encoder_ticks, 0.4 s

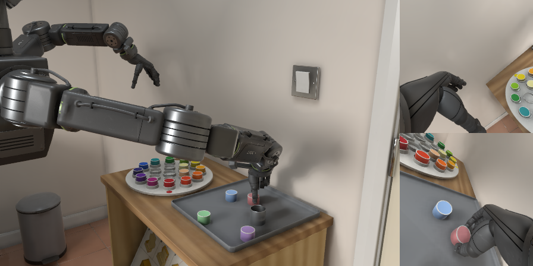R joints 76 48 -96 65 117 -42 -49, 614 -282 29, 0 0 -100, 64 77 0, 20, tips 12 16 105, 12 59 106, 6 37 62, -9 34 55, -18 32 50. L joints 129 54 -116 112 82 -67 59, 535 215 304, 0 0 -100, -100 0 0, 81, tips 13 10 103, 18 -89 104, 3 -90 105, -11 -90 102, -24 -88 86. Torso joints 742. Base. Camera -52 -960 481, 55 79 -27, 82 -58 -1
2908,2597,958,2788,3380,1567,1486,20,12,16,105,12,59,106,6,37,62,-9,34,55,-18,32,50,3514,2660,730,3317,2976,1286,2722,81,13,10,103,18,-89,104,3,-90,105,-11,-90,102,-24,-88,86,742,0,0,2048

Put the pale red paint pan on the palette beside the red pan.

2951,2613,929,2832,3374,1565,1522,3,13,30,101,14,47,102,6,37,58,-8,34,52,-17,33,47,3517,2659,731,3315,2980,1283,2720,81,13,10,103,18,-89,104,3,-90,105,-11,-90,102,-24,-88,86,739,0,0,2048
